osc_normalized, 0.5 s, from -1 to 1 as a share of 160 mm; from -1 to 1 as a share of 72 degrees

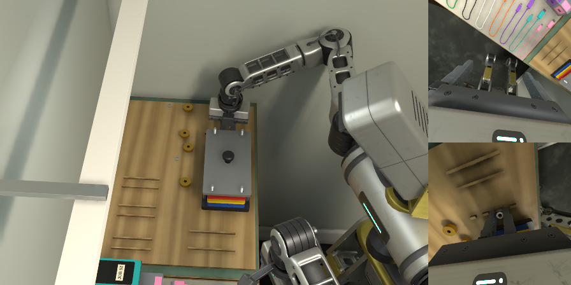R 225 -532 846, 0 0 -100, -91 42 0, 16. L 347 75 1076, 0 0 -100, 0 -100 0, 110. Base. Camera 655 486 2103, -23 -60 -76, -95 31 4

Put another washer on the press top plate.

[0.016, 0.026, -0.028, 0.000, 0.000, 0.000, 0.75, 0.000, 0.000, 0.000, 0.000, 0.000, 0.000, -1.00, 0.000, 0.000, 0.000]
